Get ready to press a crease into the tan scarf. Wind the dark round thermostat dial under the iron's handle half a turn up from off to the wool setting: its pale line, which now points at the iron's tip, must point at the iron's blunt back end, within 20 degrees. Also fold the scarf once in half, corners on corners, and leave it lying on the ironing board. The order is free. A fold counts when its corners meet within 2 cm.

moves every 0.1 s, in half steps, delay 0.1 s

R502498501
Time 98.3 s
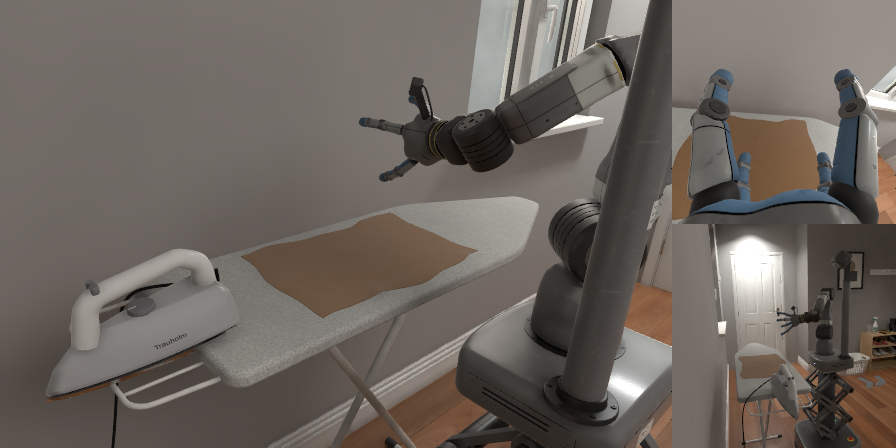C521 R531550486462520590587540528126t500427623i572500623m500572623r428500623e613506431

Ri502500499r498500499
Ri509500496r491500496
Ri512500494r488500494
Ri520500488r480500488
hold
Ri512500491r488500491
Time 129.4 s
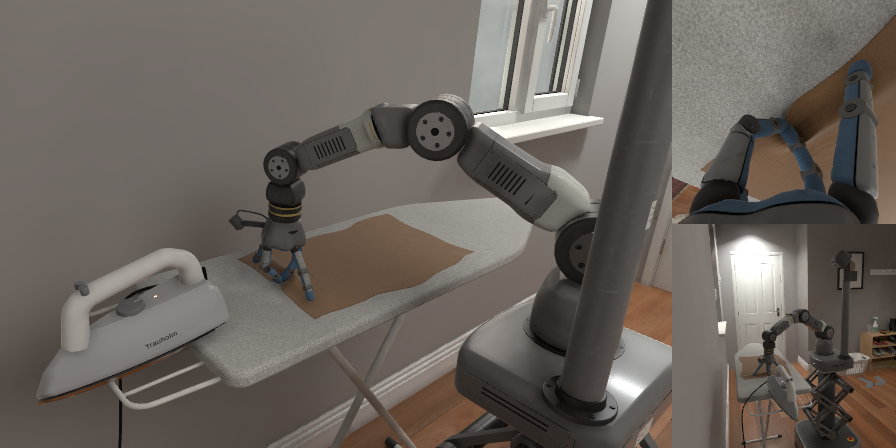C521 R481616482495600504574501567000t500495620i584500618m500504618r415500617e544536455

R523476516505500503500t500499503i512500490m500504505r488500491
hold
R506496502502498501500t500500503m500502504
Rt500504501m500498502
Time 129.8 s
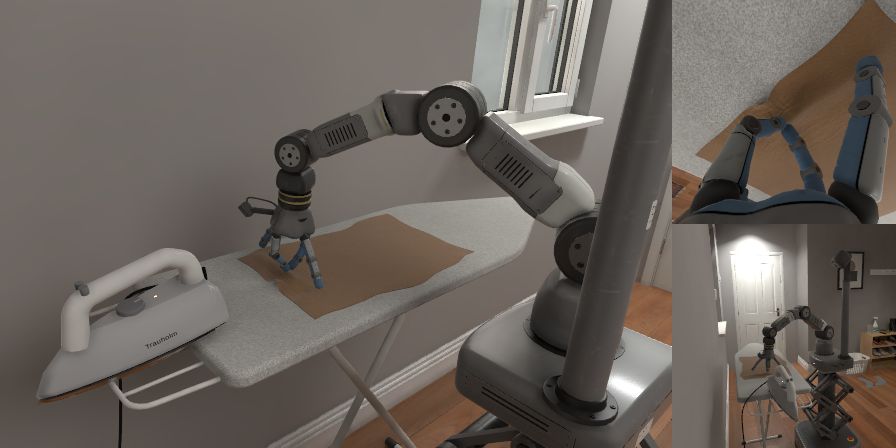C521 R484613485493600507574501567000t500494623i593500611m500507622r407500611e546533455

Rm500496500
Rt500501499i501500500m500498499
R496498495t500498499i500500501m500500499
R492498490498500499500t500495499i500500501m500504499
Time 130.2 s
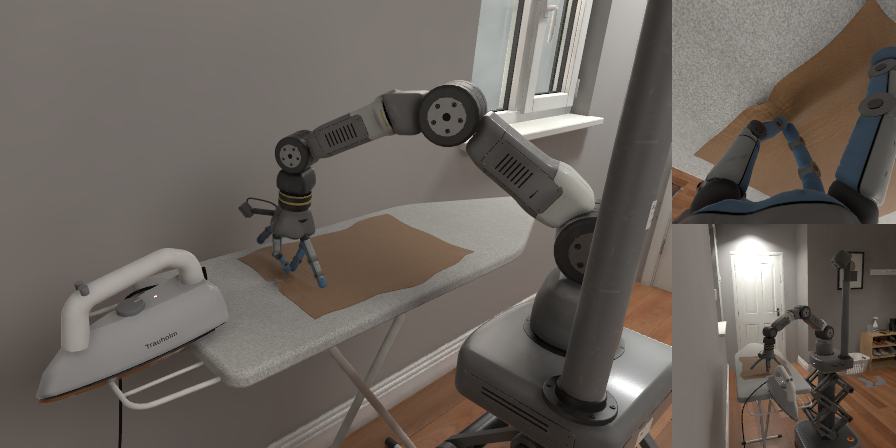C521 R483613485493600507574500567000t500495624i597500608m500506624r404500609e546533455

R491498489t500488500m500511500
R492500490498502499500t500492500m500507500
R492498490t500486500i501500499m500514500
R492498490498500499500t500494500m500507500
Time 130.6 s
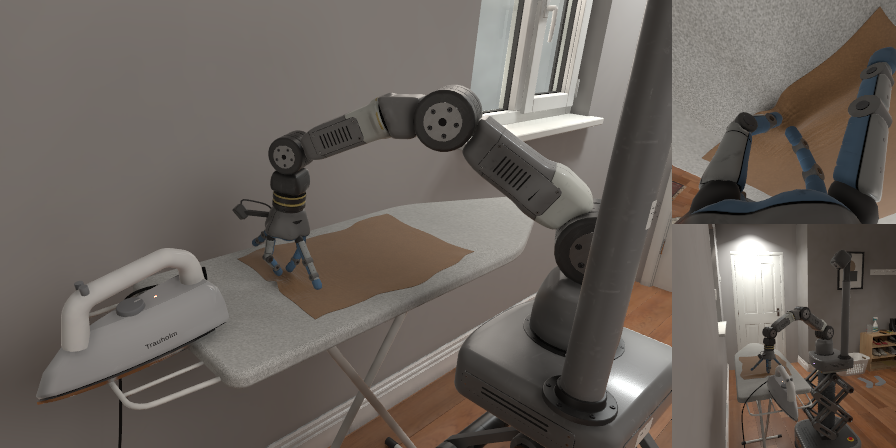C521 R481613482494600506574500567015t500485623i595500610m500514623r404500609e544535454

R492500490t500487500m500514500
R492498490m500511500
R496498495
R501498498
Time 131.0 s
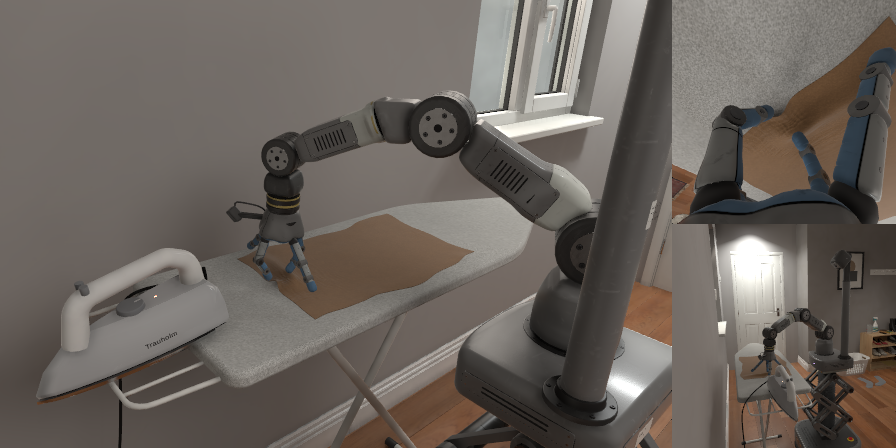C521 R479613480495600505574500567040t500473623i595500610m500526623r404500609e543537453

hold
hold
R503498499498500499500t500501500i501500499m500499500
R504502501495500497500t500505498m500493498r501500501
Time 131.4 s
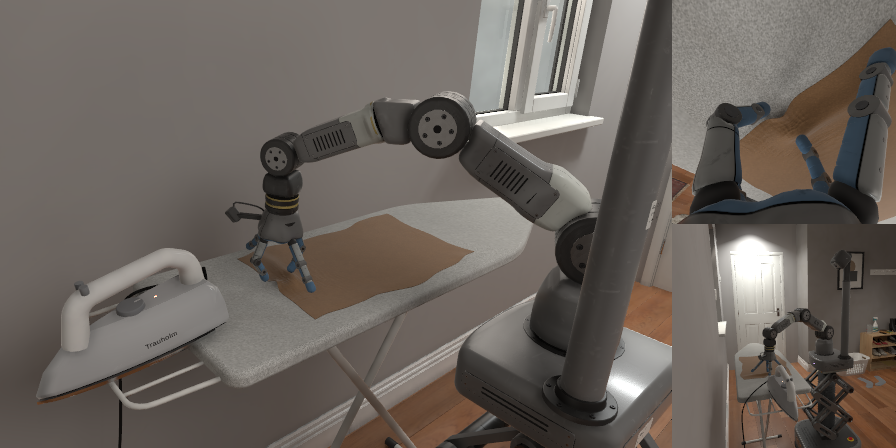C521 R479613480495600505574500567045t500471623i595500610m500529623r404500609e543537453

R506508502495500494500t500502500m500498500r500500499
R504508501t500505499i501500499m500492498r501500501
R503508499t500499501m500501501r500500499
R503508499t500505499i501500499m500492498r500500499
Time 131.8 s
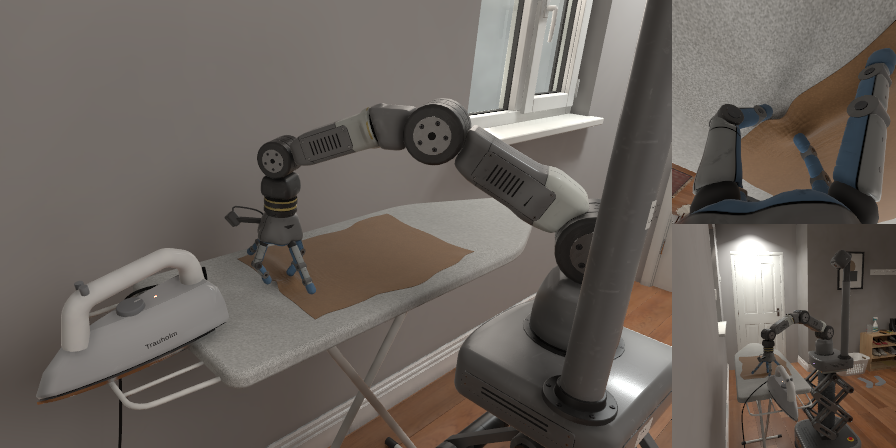C521 R479616480498600502574500567035t500475622i594500610m500524622r406500610e541540454

R503508499t500500501i502500498m500500501r498500498
R503508499t500506498i501500499m500492497r499500499
R503506499t500498501i503500497m500503502
R503506499r498500498
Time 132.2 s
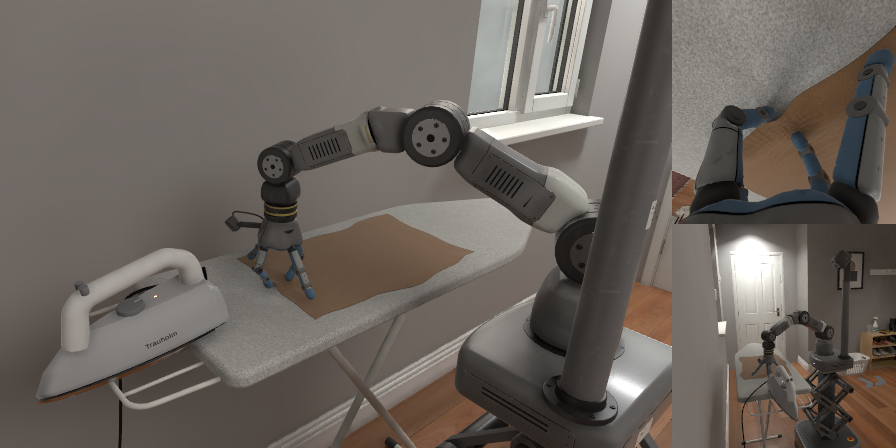C521 R479618480498600502574500567028t500478622i594500611m500520621r407500612e541540455

R503506499m500505502
R503508499i502500498r498500498
R503498499m500504501
Rm500505502r496500496
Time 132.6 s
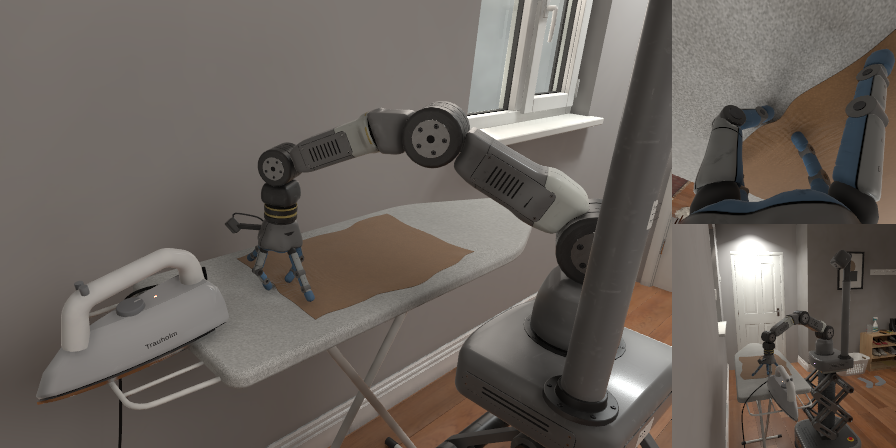C521 R479618480498600503574500567033t500476623i593500611m500522622r409500613e541541455

hold
Ri502500498m500505501
hold
Rm500505501
Ri502500498m500505502
R504502501499502502500
R503504499i502500498
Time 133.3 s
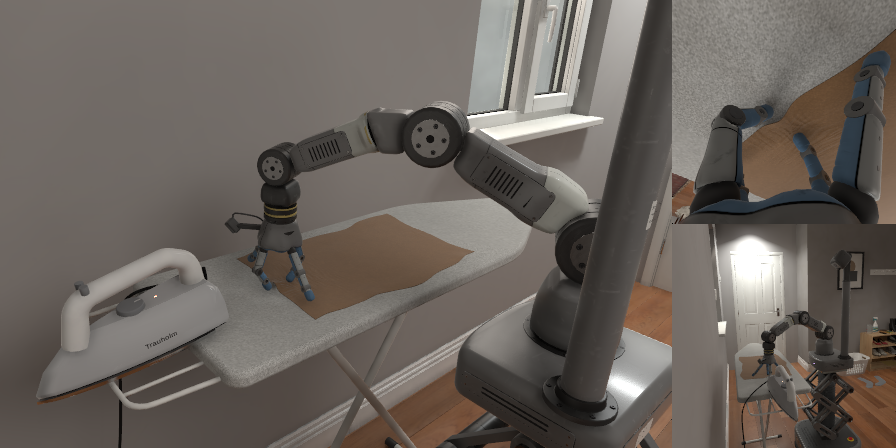C521 R479618480498600502574500567036t500475623i592500612m500524623r408500612e541540455

R503506499i504500496
Ri505500496m500505502
hold
hold
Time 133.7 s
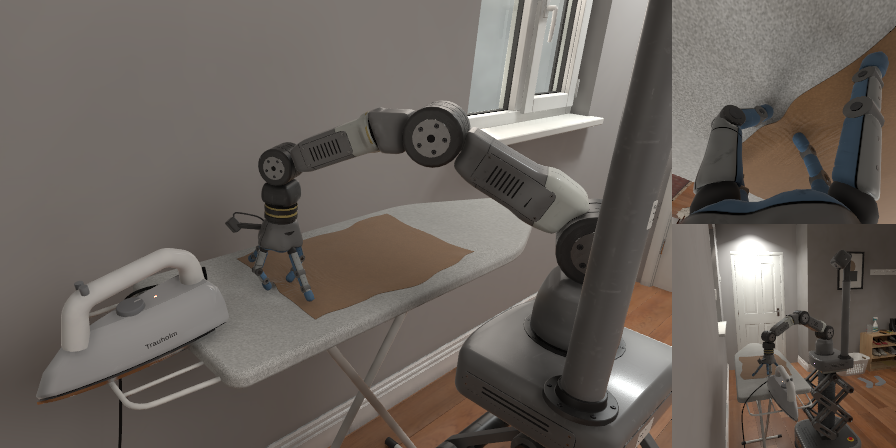C521 R479618480497600502575500566035t500475623i592500612m500524622r408500612e541540455

Rm500506503
hold
hold
R504504501498500503500
R504504501495500507500
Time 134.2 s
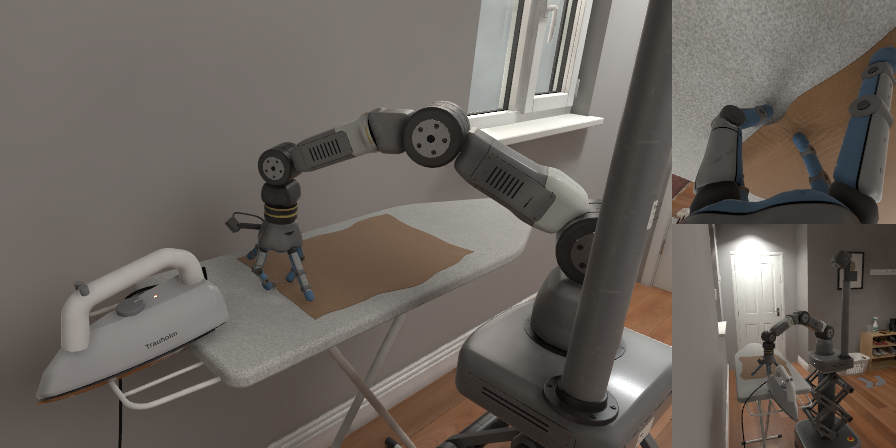C521 R479618480497600502575500566035t500475623i596500609m500524623r408500612e541540455

Rm500507503
R503506499496500502500t500501500m500503502
Rt500505498i499500500m500495499r496500497
Rt500501500i501500499m500500501r496500496
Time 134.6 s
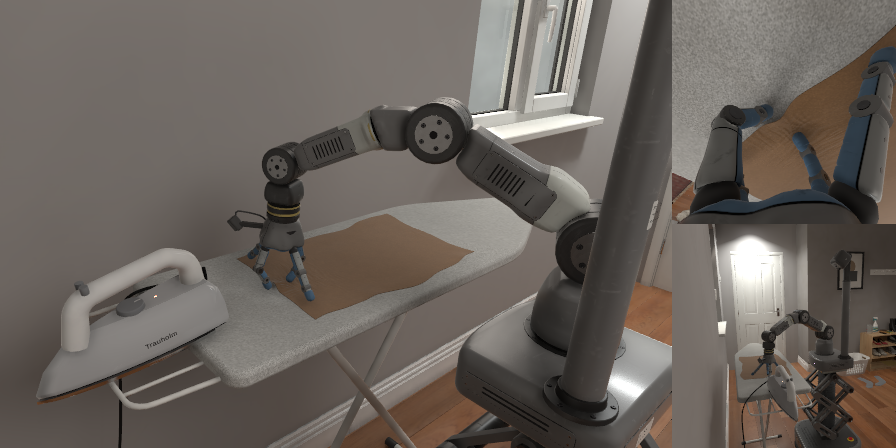C521 R479618480495600501575503566034t500476623i596500609m500523623r408500612e542539455

Rt500505498i499500500m500493498r497500497
Rt500509497i499500501m500487495r501500501
Rt500513494i496500503m500482492r505500504
Rt500497501i503500497m500503502r499500499
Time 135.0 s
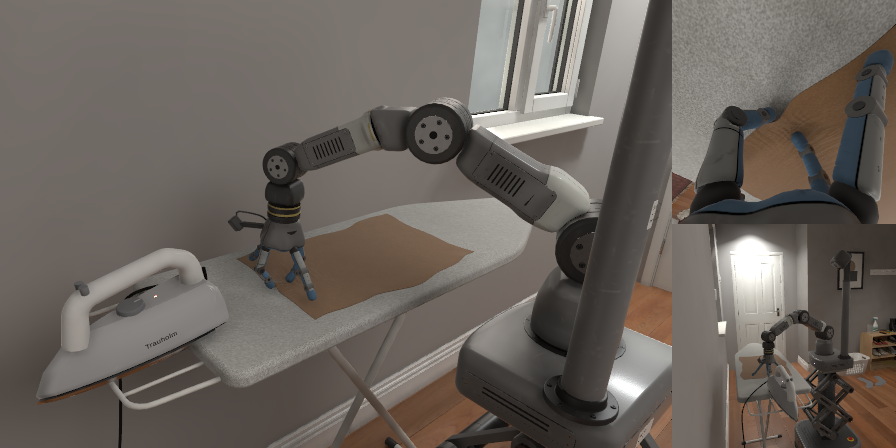C521 R479619480495600500575504566020t500483621i592500612m500516620r405500610e542540455

Rt500492504m500510505
Rt500489505m500514506
Rt500491504m500513506
Rt500497502m500507504
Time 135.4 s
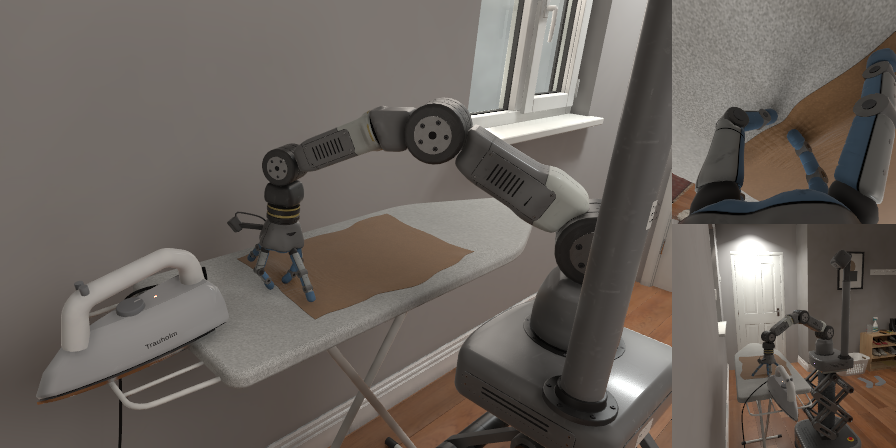C521 R479619480495600500575504566023t500480623i595500609m500516620r405500609e542539455

Rt500504499i500500501m500499501r501500501
Rt500510496i496500503m500492497r504500503
Rt500514494i495500504m500486494r505500504
Rt500512494i493500506m500486493r505500504
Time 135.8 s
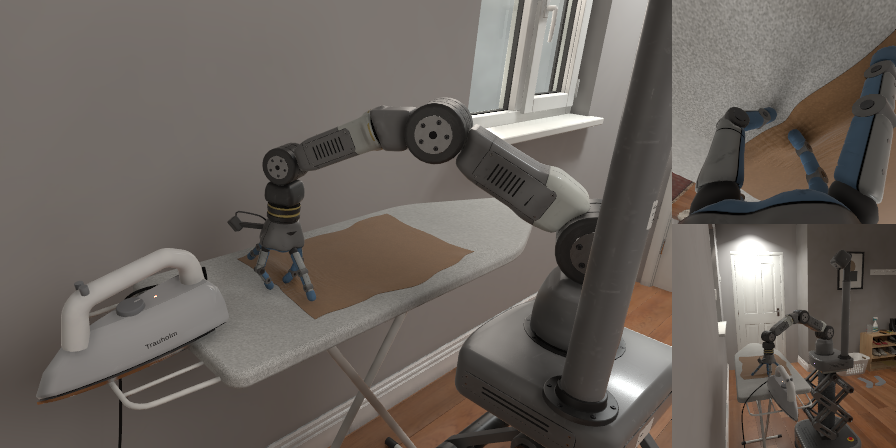C521 R479619480495600500575504566016t500484621i594500611m500513620r406500610e542539455

Ri495500504m500489495r505500504
Rt500494504i507500494m500508505r496500497
Rt500491506i505500496m500514508r494500495
Rr494500495
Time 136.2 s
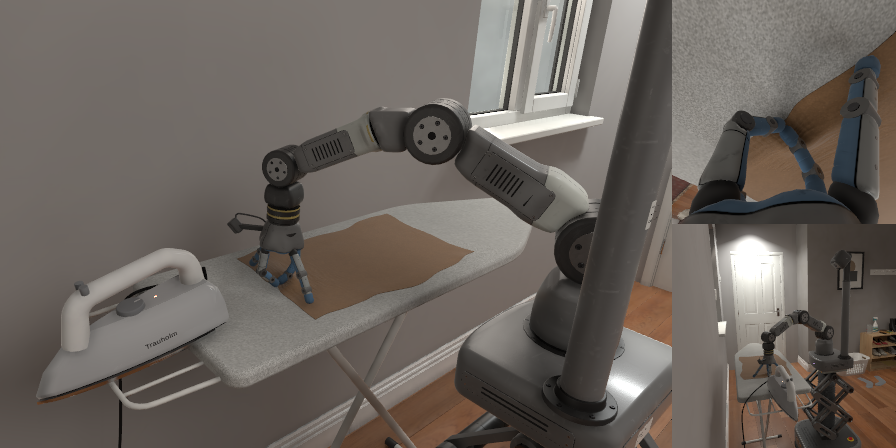C521 R479619480495600500575504566000t500491618i588500615m500504616r410500613e542539455

Rt500494503i503500497m500510504
Rt500495502i503500497m500510504
Rt500495502m500510504
Ri505500496m500511504
